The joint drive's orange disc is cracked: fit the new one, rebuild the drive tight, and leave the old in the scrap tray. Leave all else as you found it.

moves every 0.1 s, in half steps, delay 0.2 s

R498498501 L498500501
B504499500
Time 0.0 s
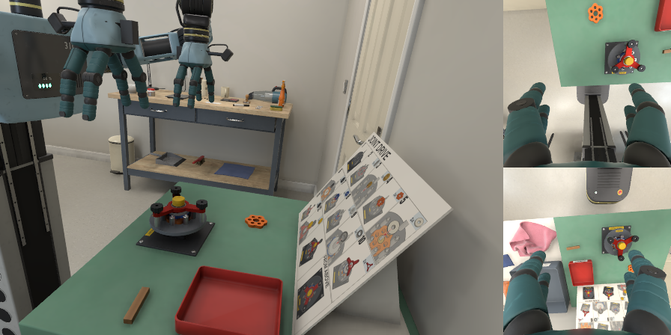C520 R449519368500600500524500597112t519434631i519566631m481566631r481434631e381464333 L470524439500600500476500403112t519566631i519434631m481434631r481566631e454488512

B514496500
B527492500
B538488500
B544487500
B546486500
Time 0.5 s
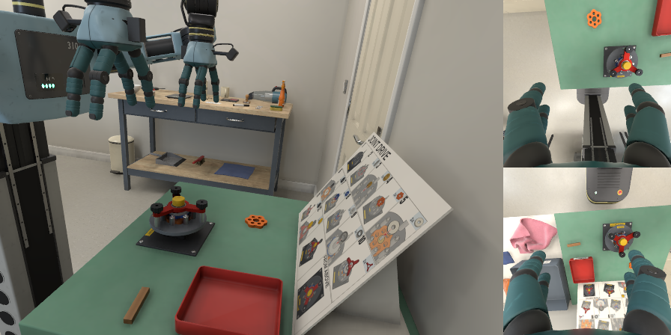C520 R454518366500600500524500597112t519434631i519566631m481566631r481434631e386464330 L475523436500600500476500403112t519566631i519434631m481434631r481566631e459488509

B542488500
L490494506 B532490500
B519494500
hold
hold
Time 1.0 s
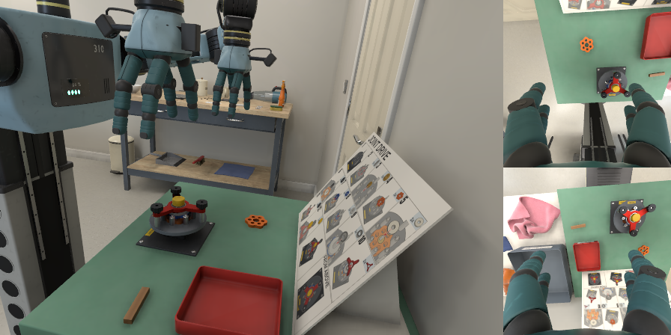C520 R474519353499600500524500597112t519434631i519566631m481566631r481434631e404464319 L496524424499600500476500403112t519566631i519434631m481434631r481566631e477488498

hold
hold
hold
hold
hold
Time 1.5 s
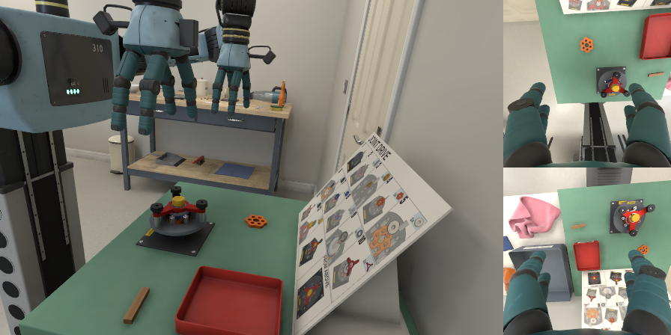C520 R473519354500600500524500597112t519434631i519566631m481566631r481434631e406464318 L495523425500600500476500403112t519566631i519434631m481434631r481566631e479488497

hold
hold
hold
hold
hold
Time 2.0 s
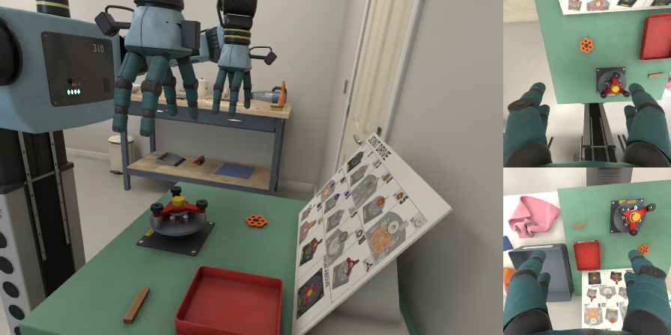C520 R474519354500600500524500597112t519434631i519566631m481566631r481434631e406464318 L495524424500600500476500403112t519566631i519434631m481434631r481566631e479488497

R497498497
R494496484499504498500
R489494464497510497500e479498492
R484492438493518496500e462498488
R473490414493526494500e446498485
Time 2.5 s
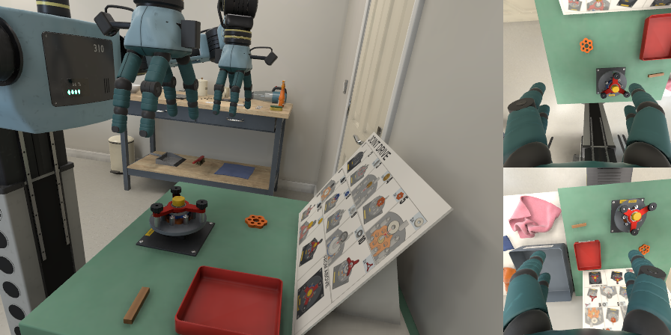C520 R474519352500600500525500597112t519434631i519566631m481566631r481434631e405464318 L495524424500600500476500403112t519566631i519434631m481434631r481566631e479488497

R463490393491532494500e431504479
R450492377494536492500e417512476
R438500369496538493500e408522473
R427512371500540494500e404536472
R422530382505540495500e404552470
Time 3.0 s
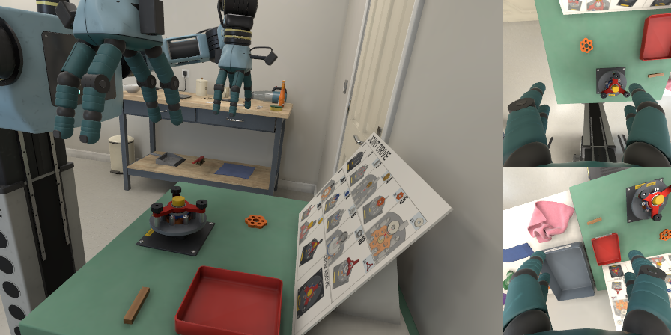C520 R468517333504600496543502590112t519434631i519566631m481566631r481434631e394465314 L495524424500600500476500403112t519566631i519434631m481434631r481566631e479488497

R421548400511536497500e411568470
R427568426515530498500e423584471
R441584457519522499500e441598472
R459596491522512502500e464606474
R481600526522500502500e492612475
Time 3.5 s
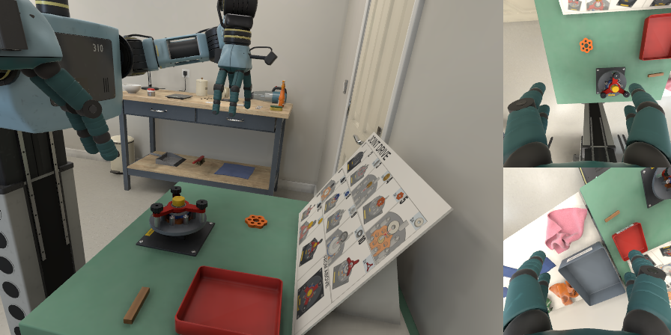C520 R454525312508600501563494577112t519434631i519566631m481566631r481434631e375476308 L495524424500600500476500403112t519566631i519434631m481434631r481566631e479488497

R501598558522488504500e517610476
R520590586518476503500
R534576604512468503500e567598483 Le499500498
R542562615506462502500e582580487
R543544617498458499500e592560496
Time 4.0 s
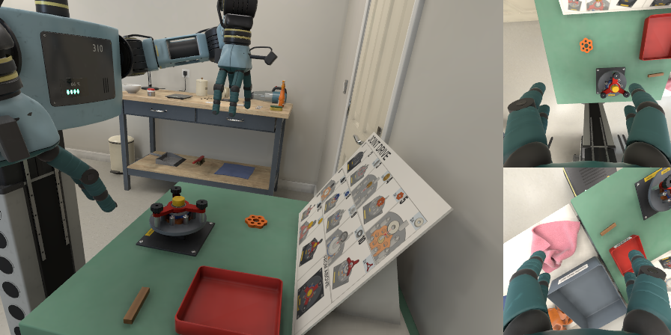C520 R452544319506598517561483577112t519434631i519566631m481566631r481434631e372497303 L495524424500600500476500403112t519566631i519434631m481434631r481566631e479488497

R540532612492456500500e596532499
R535522603488456499500e594514505
R528514588484460500500e589498507
R522508572480464499500e578486509
R515504558480468499500e568482510
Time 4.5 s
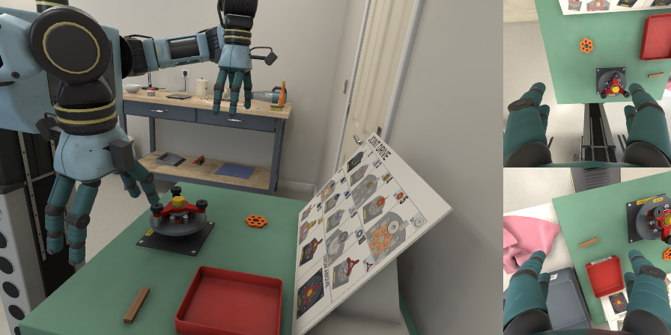C520 R460553340501599515537486592112t519434631i519566631m481566631r481434631e388508302 L495524424500600500476500403112t519566631i519434631m481434631r481566631e479488497

R511502542480474497500e555480511
R506500531484480498500e541484509
R503500519488486499500e528486505
R501500513
hold
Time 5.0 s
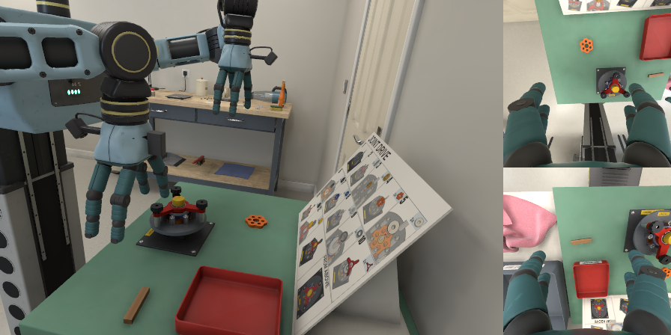C520 R463554350500600502518498598112t519434631i519566631m481566631r481434631e401505304 L495524424500600500476500403112t519566631i519434631m481434631r481566631e479488497

R499498504
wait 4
R497498503
hold
hold
hold
R500494506t500507500i500493500m500493500r500507500 L494498507500506500500t500493500i500507500m500507500r500493500
R503492513t500512500i500488500m500488500r500512500 L490500514500514500500t500488500i500512500m500512500r500488500e496494514
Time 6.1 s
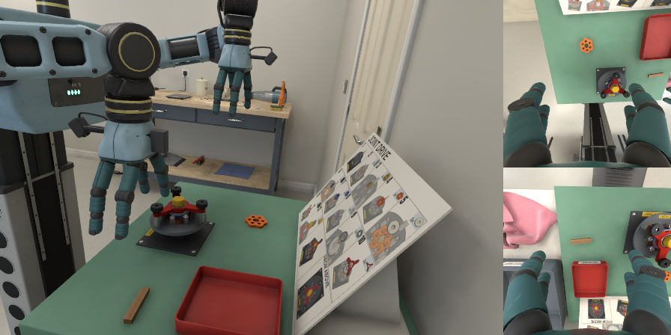C520 R463554351500600500516500599112t519434631i519566631m481566631r481434631e403504304 L495524424500600500476500403112t519566631i519434631m481434631r481566631e479488497

R508492525t500512500 L486508523500530500500t500488500i500512500m500512500r500488500e493492527
R513496535t500511500i500489500m500489500r500511500 L483518533500546500500t500489500i500511500m500511500r500489500e491494535
R519500544t500511500i500489500m500489500r500511500 L479528538500558500500t500489500i500511500m500511500r500489500
R522506549t500511500i500489500m500489500r500511500 L478534542500564500500t500489500i500511500m500511500r500489500
R523508552t500511500i500489500m500489500r500511500 L478536542500566500500t500489500i500511500m500511500r500489500
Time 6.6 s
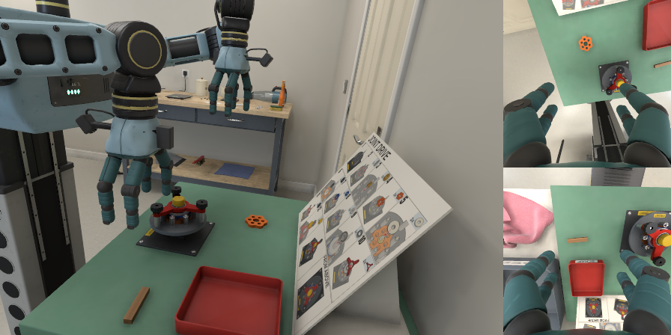C520 R465553354500600500516500599088t519449631i519553631m481553631r481447631e406504305 L493525427500600500460500408088t519551631i519447631m481447631r481553631e478487500

R523510554t500511500i500489500m500489500r500511500 L481538540500566500500t500489500i500511500m500511500r500489500
R521512551501500498500t500511500i500489500m500489500r500511500 L481538538499566502500t500489500i500511500m500511500r500489500
R521512551t500512500i500489500m500489500r500511500 L482540537499566502500t500488500i500511500m500511500r500489500
R521514551t500511500i500489500m500489500r500511500 L482540537499566502500t500488500i500512500m500512500r500488500
R521514551t500506500i500489500m500489500r500511500 L484540535500568500500t500495500i500511500m500511500r500489500
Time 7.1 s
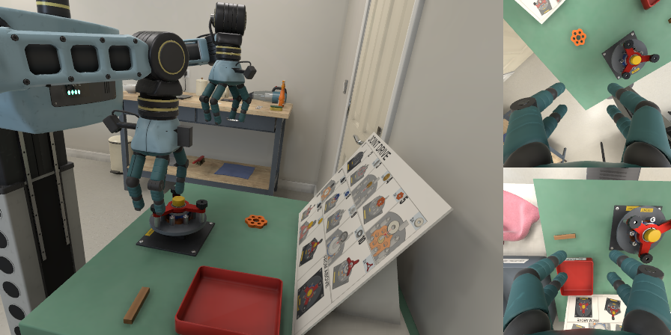C520 R470555364500600500516500599055t519466631i519537632m481537632r481463632e416505309 L490533435500600500424500435055t519534631i519463631m481463631r481537631e476491509

R521514551t500504499i500494499m500494499r500506499 L484540535502568501500t500496500i500506500m500506500r500494500
R522514549t500502499i500498499m500498499r500502499 L485540533502568501500t500498499i500502499m500502499r500498499
R522516549t500509498i500489497m500489497r500511497 L485542531500566500500t500491498i500511497m500511497r500489497
R522516549t500501500i500499500m500499500r500501500 L486542529500566500500t500499500i500502500m500502500r500498500
R522518549t500508498i500486496m500486496r500514496 L486542529500566500500
